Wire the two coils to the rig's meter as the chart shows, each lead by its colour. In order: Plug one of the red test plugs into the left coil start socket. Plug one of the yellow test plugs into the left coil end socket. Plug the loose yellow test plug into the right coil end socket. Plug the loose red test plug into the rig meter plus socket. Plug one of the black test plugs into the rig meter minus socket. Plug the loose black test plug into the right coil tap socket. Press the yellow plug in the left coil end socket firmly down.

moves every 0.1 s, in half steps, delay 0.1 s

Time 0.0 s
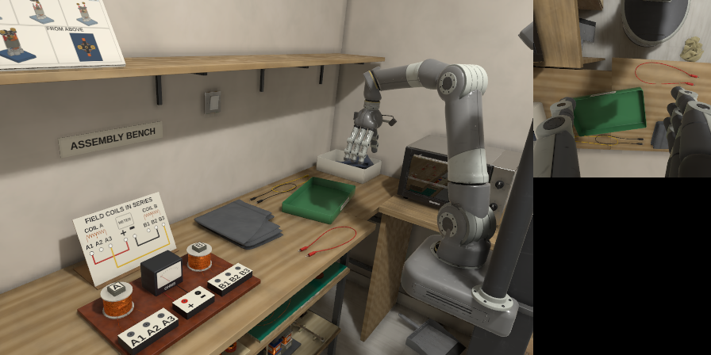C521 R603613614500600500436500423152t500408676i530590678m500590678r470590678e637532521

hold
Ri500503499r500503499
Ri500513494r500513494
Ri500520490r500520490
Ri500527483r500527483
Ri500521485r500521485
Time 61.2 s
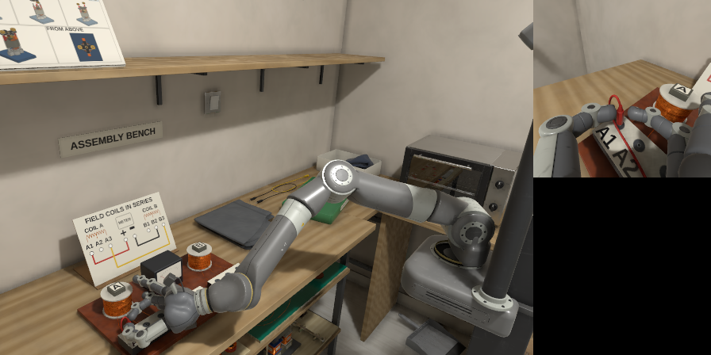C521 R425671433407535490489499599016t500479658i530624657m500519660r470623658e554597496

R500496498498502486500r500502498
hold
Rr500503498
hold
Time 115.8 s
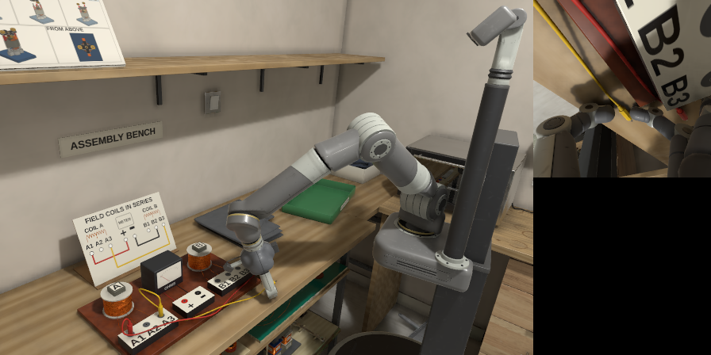C521 R511689496530594518472491595022t500477656i530625657m500522660r470624657e569565488

Rt500497504
Rt500500503m500497500
Rt500502502m500495500
Rt500503502
R499510504m500495500
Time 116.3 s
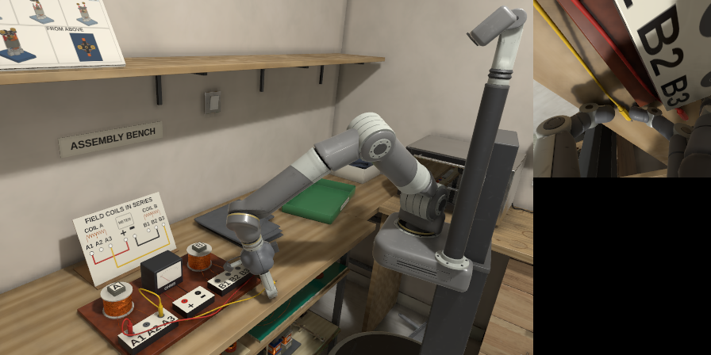C521 R511689496530594518472491596018t500478656i530625657m500519660r470624657e569565488

Rt500502502m500495500
Rt500502502m500495500
Rt500497502m500495500
Rm500495500
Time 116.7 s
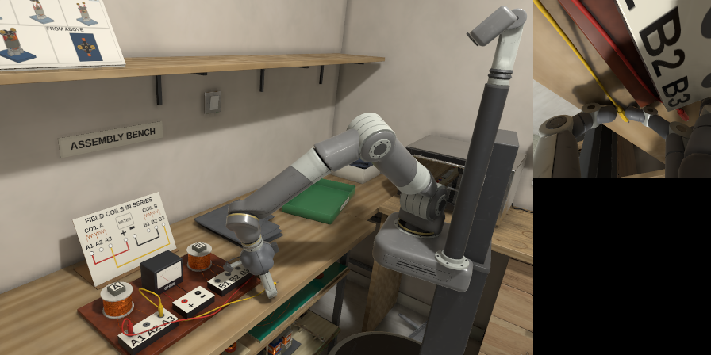C521 R511689496530594518472491596010t500480656i530625657m500513660r470624657e569565488

Rm500495500
Rt500498502m500498500
Rt500505500i500497503m500493496r500498502
Rt500511497i500493506m500485490r500494505
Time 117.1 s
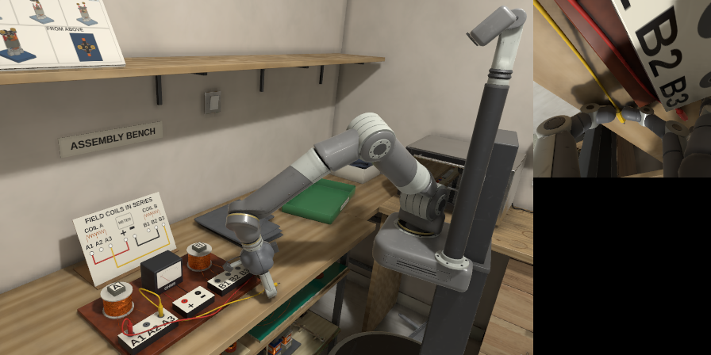C521 R511689496530594518472491596007t500479655i530625657m500509660r470624657e569565488

Rt500515495i500493506m500479485r500493506
R499502506i500492506r500492506
R499496506i500492506m500478485r500492506
R500484502i500492506m500477484r500492506
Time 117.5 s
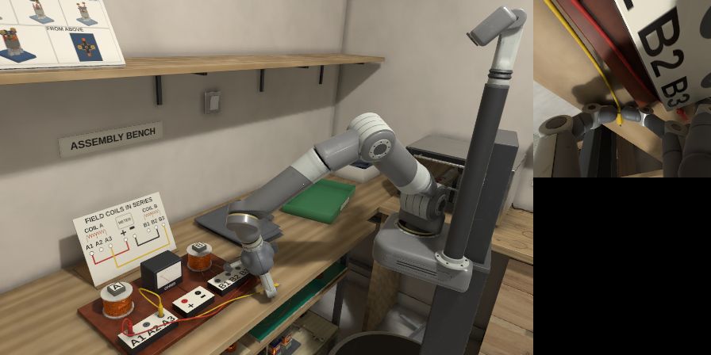C521 R511689497530594518472490595004t500481656i530617663m500509660r470616664e569565488

R502472500i500492505m500478485r500492505
R500466500t500509496i500492505m500483489r500492505
R500466500t500505497i500492505m500488492r500492505
R500474500t500505498i500492505r500492505
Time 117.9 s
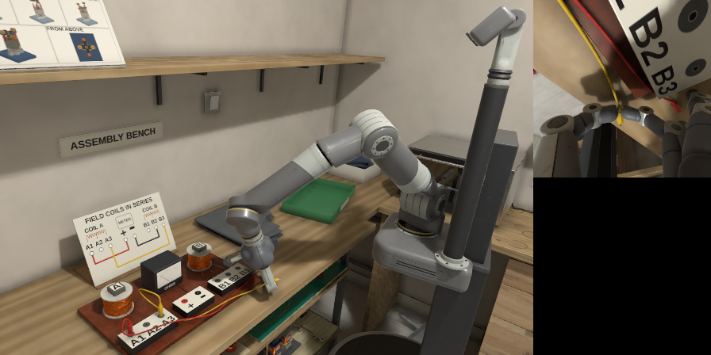C521 R511683497530594519472490595004t500482657i530607670m500509661r470606670e572562489

R500482500i500492505r500492504
Rr500494503
R500498500
Rt500506497i500500499m500489493r500496502
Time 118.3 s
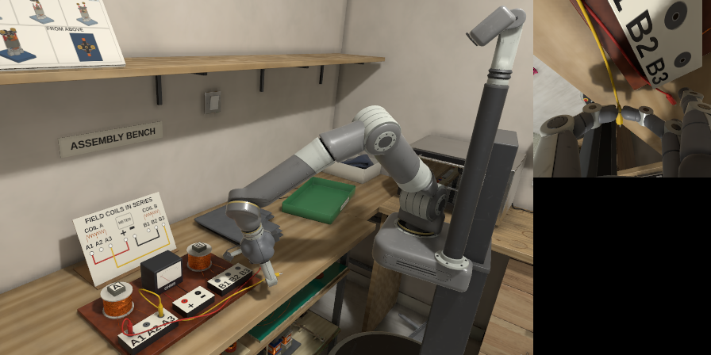C521 R511680497530594519472490595004t500481657i530599675m500509660r470598675e573561490

hold
R500500502i500500499
R500494502i500496501r500499500
R498486502
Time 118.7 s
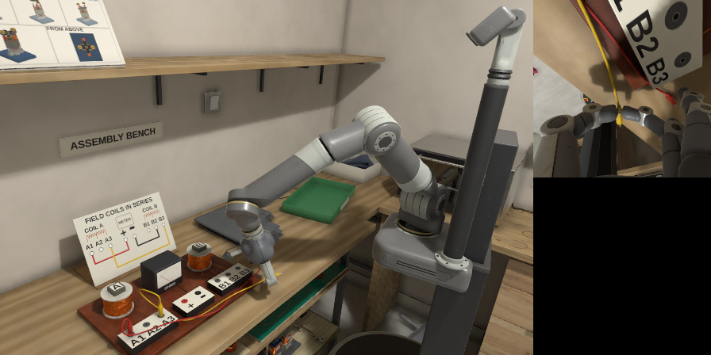C521 R511680497530593519472490595004t500481657i530598675m500509660r470595677e573561490

R499472504499500504500
R499456506497502509500
R498436511494502515500
R496420515493500519500
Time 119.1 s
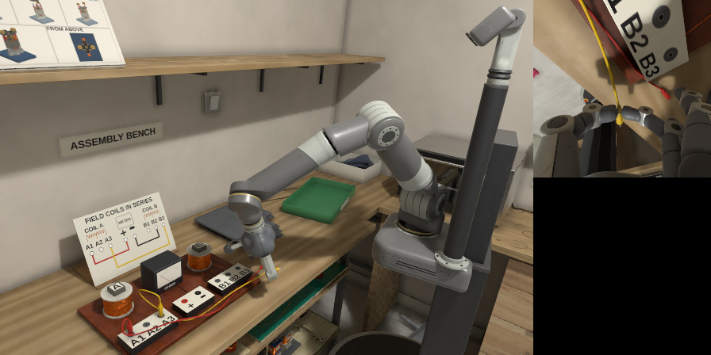C521 R510672498526595517473490596004t500481657i530594676m500509660r470594676e579554493

R495406519490500526500
R492398526489502532500
R491392530489502534500
R487392533490502536500t500506496m500490494
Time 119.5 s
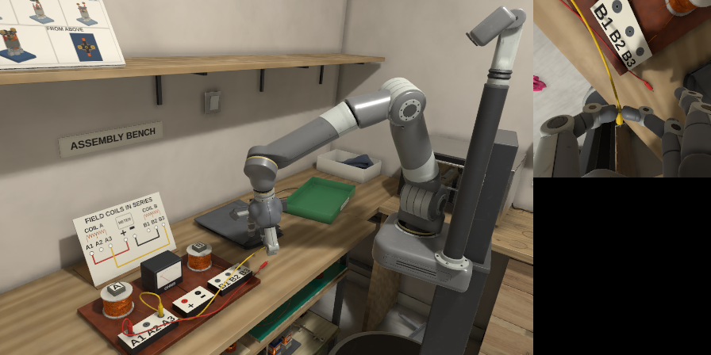C521 R508651502504599509476492597004t500481657i530594676m500509660r470594676e597538506

R482394537490502538500
R479396542490502538500
R475400545488502536500
R469404548490502538500
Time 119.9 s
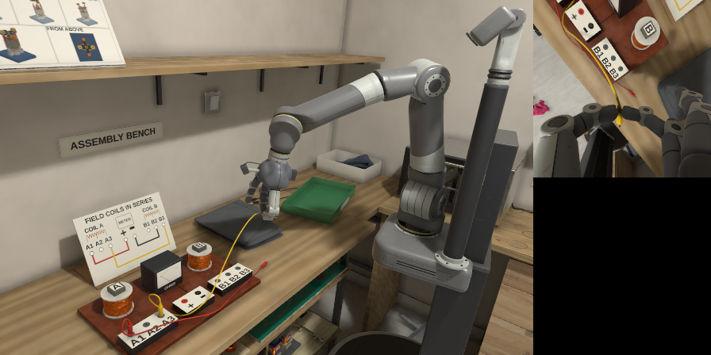C521 R503627511475597501479494598004t500481657i530594676m500509660r470594676e616529524

R461406549490502538500
R456412552490502538500
R446424551490504538500
R437434547492506538500t500508496m500488493
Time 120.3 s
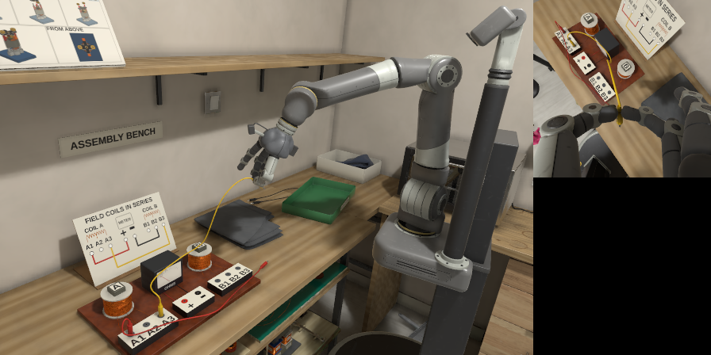C521 R493606522448585494483496598004t500481657i530594676m500509660r470594676e626528535

R425454539494508535500t500509494m500485491
R415478528494512535500t500511493m500483489
R411510513493516534500t500512493m500481488
R415536498495518529500t500513492m500479486
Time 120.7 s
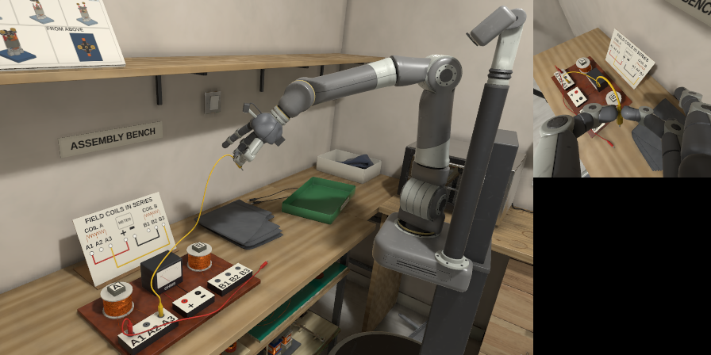C521 R476598530427569495491498600004t500481657i530594676m500509660r470594676e621528531

R426560484497520529500t500514491m500478485e435514438
R441582473499522529500t500516490m500476484
R467596461498522527500
R491604455498522527500
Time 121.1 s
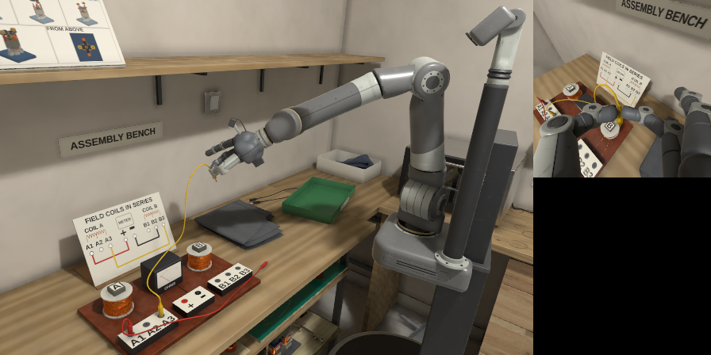C521 R461611526415552505506500600004t500482657i530594676m500509661r470594676e607532517

R515604453500522526500
R535604454502524526500
R552598457504522524500
R563592461504520522500
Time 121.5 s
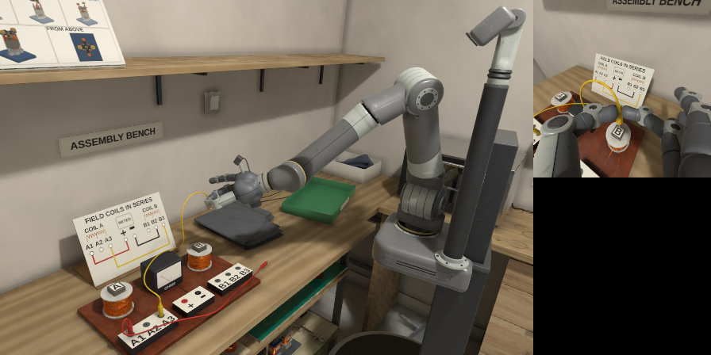C521 R465633516409535520523503597004t500482657i530594676m500509661r470594676e598541496

R564584469503516518500
R563576474502512512500
R555566479501506508500
R546556482503504504500
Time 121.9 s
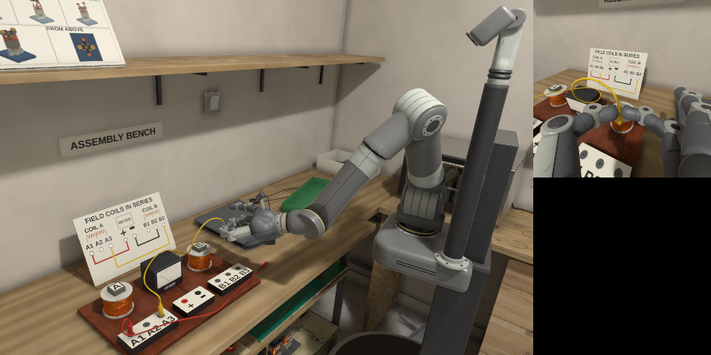C521 R479650510408524530532505595004t500482657i530594676m500509661r470594676e596552479

R535544488t500515491i500500501m500477485
R525532490500500500500t500512493i500498501m500482489r500498501
R515520495t500508495i500496502m500487493r500496501
R508512499i500498501m500488493r500498501
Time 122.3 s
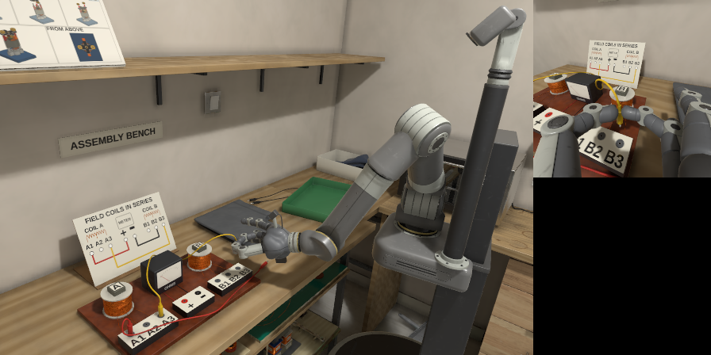C521 R486659507408523531533504594003t500482657i530594677m500509661r470594677e596557473

R504506499r500501500
Ri500502499
hold
hold
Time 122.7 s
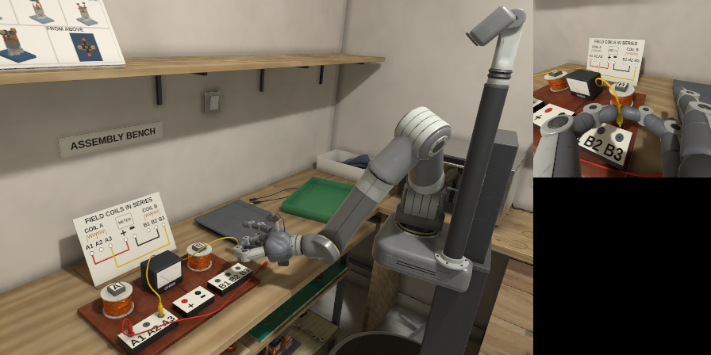C521 R487660507408523531533504594004t500482657i530593677m500509661r470594677e595557473

R500508498501500504500
R502518498502500510500
R502528498504500513500
R502532498505500515500
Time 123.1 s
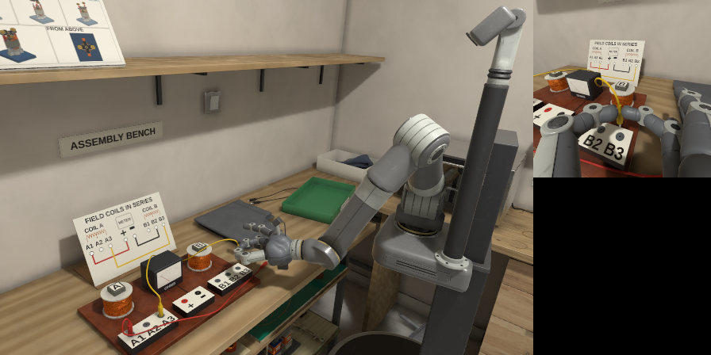C521 R487664507407517532533505594004t500482657i530594676m500509661r470594677e593564467

R502530500
R502524500501500506500
R502518502
R500514500
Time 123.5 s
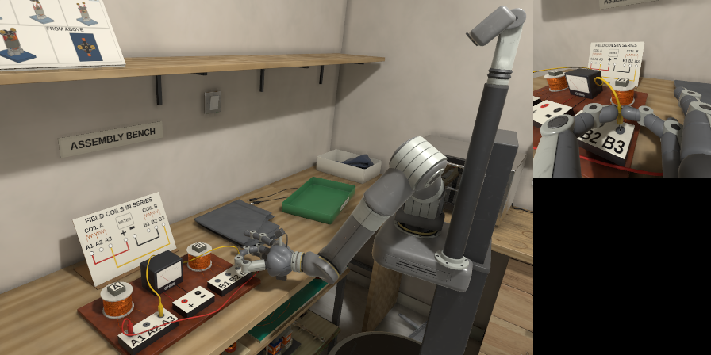C521 R487669507406511532533506594004t500482657i530594676m500509661r470594677e591574460

R500508500
R500510500t500510495i500501500m500486492r500501499
Rt500511494m500483490
Rt500512493m500481488
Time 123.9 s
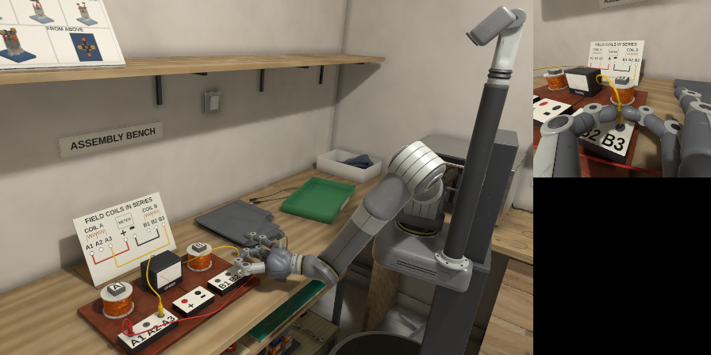C521 R487670507406511532533506594004t500482657i530595676m500509662r470594676e590575460

Rt500514492m500478486
Rt500515491m500476484
Rt500516490m500475483
hold
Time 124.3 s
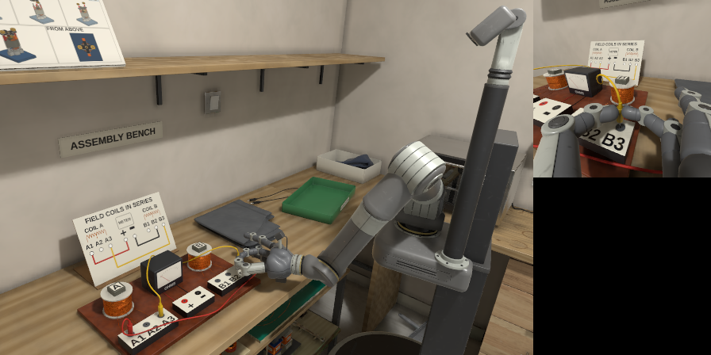C521 R487670507406511532533506594003t500483657i530595676m500509662r470595676e590575460

Rm500475482
R502500500
R502496500
R500492500499500496500t500515490i500499500m500476483
R500488500501500492500t500511493i500497501m500481488r500498501
R500492500500500490500t500508495i500496501m500486492r500496502
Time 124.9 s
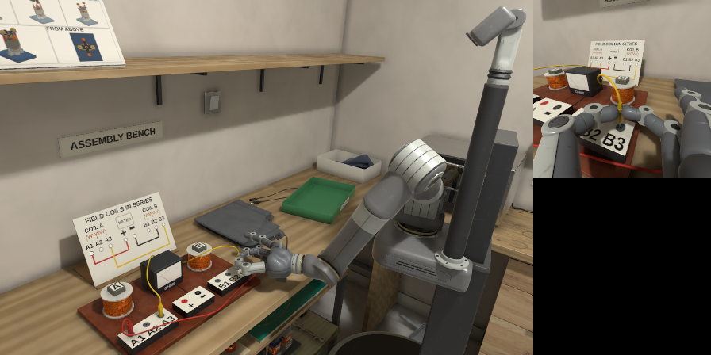C521 R487669506406513532533505594003t500483657i530594677m500509662r470595676e591571462

R500496500498500490500i500499501m500487492r500498501
Ri500501500
Rr500502499
hold
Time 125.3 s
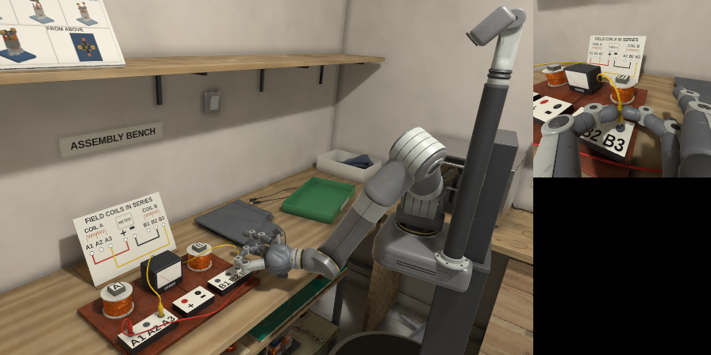C521 R487669506407518532533503594003t500482658i530593677m500509662r470593677e592568465

hold
R500502502
R500506502502500498500
R500510502
R500512502
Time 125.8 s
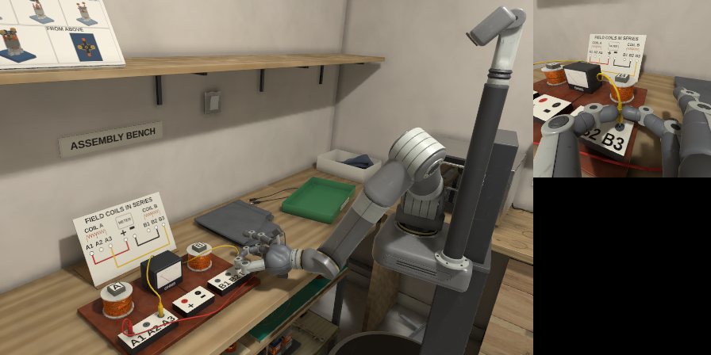C521 R487670507407519532533502594003t500482658i530593677m500509662r470594676e591569464

R500510500i500501499
R500506500
hold
Rt500509494m500485491r500501500
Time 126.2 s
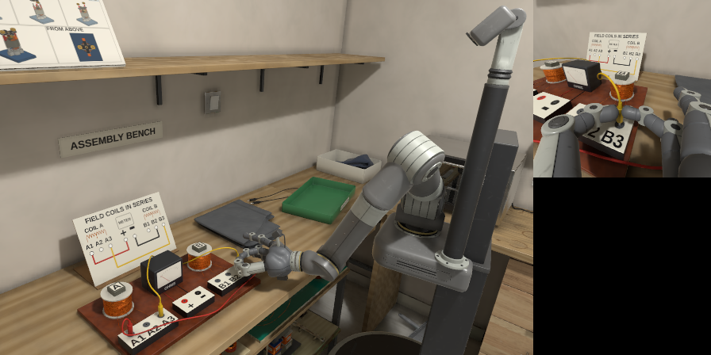C521 R487671507407519532533503594003t500482658i530594676m500509662r470595676e590570464

Rt500511493i500501500m500483489
Rt500512492m500480487
Rt500514490m500477484
R500504500t500515489m500475482
R500508500t500515490
R500508500
R500508500
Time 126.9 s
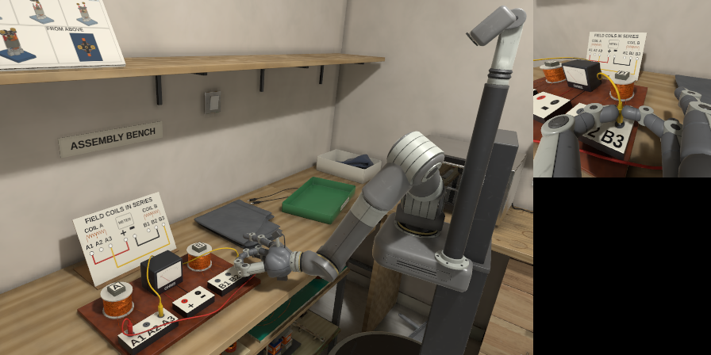C521 R487672507407519532533503594003t500483657i530595676m500509662r470595676e590571463

hold
hold
R500502502500500500500t500512493m500480488
R502500500t500504498m500493497
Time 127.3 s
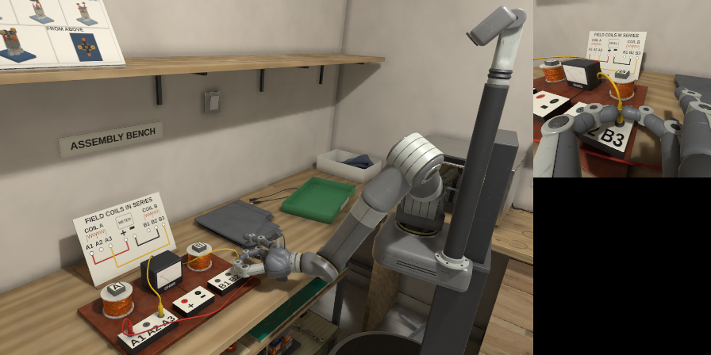C521 R487672507407519532533503594003t500483657i530595676m500509662r470595676e590571463

R500498500t500499500m500501500
Rt500498500m500502500
R498498502499500494500t500496500m500504500
R496496501496500487500t500495500m500505500
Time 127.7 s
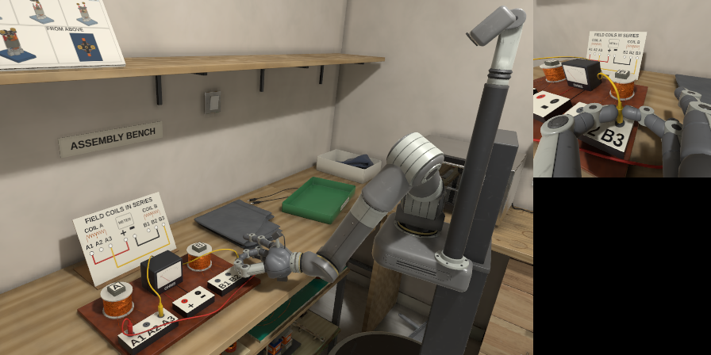C521 R487672507407520532533502594007t500481658i530595676m500511662r470595676e590570464

R492492501494500477500i500515492m500509499r500514492
R492490501493500471500t500500499i500517491m500506498r500519489
R492490501494500475500t500502500i500520487r500520488
R494494499495498481500i500515489r500517488
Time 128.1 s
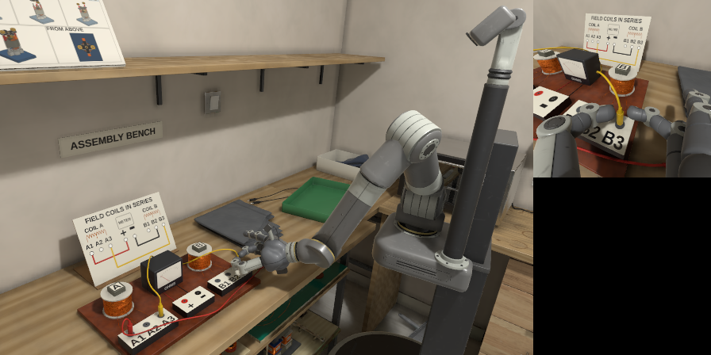C521 R485671507413538531533500594017t500478657i530611667m500518660r470612667e591557475

Ri500512490r500511491
R500498500i500508494r500507494
Rm500499500
Ri500502498
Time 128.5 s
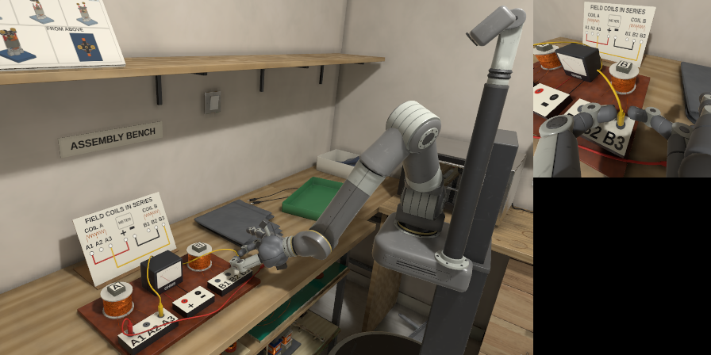C521 R485670507414542530533500595016t500480658i530624657m500519660r470624658e591555478

Rt500504500m500496500r500501499
Rt500505500m500495500
Rm500495500
Rt500504500m500495500
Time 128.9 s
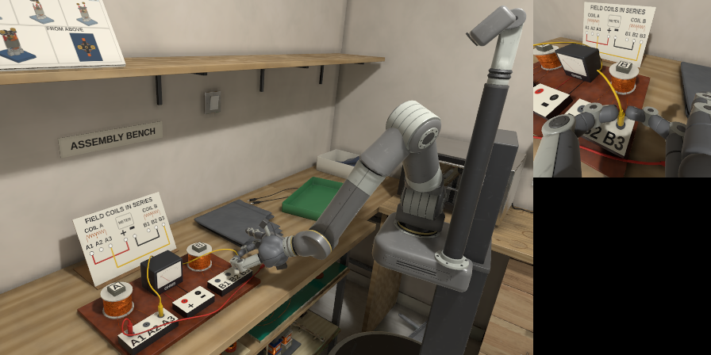C521 R485670507414542530533500595007t500483658i530620661m500514660r470624657e591555478

Rt500503500m500495500
Rt500499500m500499500
Rt500503497i500503497m500493495r500497503
Rt500508494i500500499m500486490r500494505
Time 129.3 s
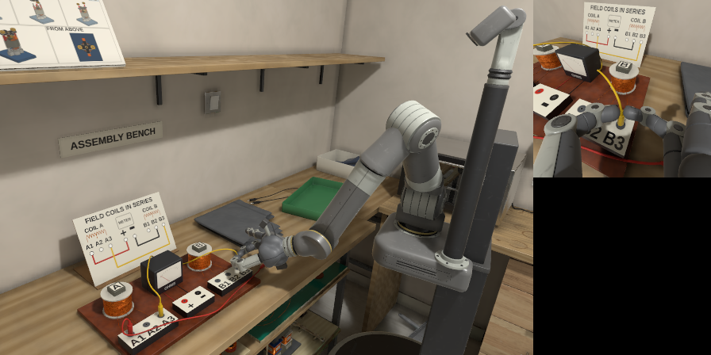C521 R485670507414542530533500594004t500484658i530619662m500511660r470624657e592555478

R500502500t500513492i500496503m500479486r500493506
R500506500i500495504m500480488r500492506
R500512500i500496503r500492506
R502518500t500513493i500497502m500479487r500492506
